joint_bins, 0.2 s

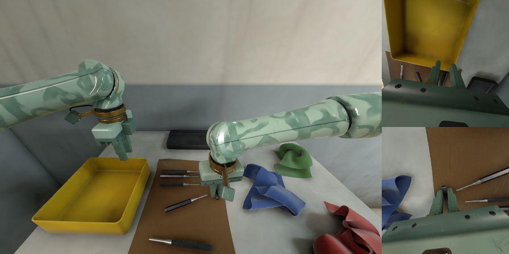R joints 127 25 -113 114 126 -83 98, 460 -79 861, 1 1 -100, -15 99 0, 12. L joints 119 43 -86 104 146 -125 16, 517 200 970, 0 0 -100, 100 0 0, 24. Torso joints 189. Base. Head 0 32. Camera 227 0 1243, 85 0 -52, 0 -100 0

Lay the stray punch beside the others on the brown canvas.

135 128 131 126 139 122 125 20 128 128 128 128 128 128 128 56 128 128 128 128 128 128
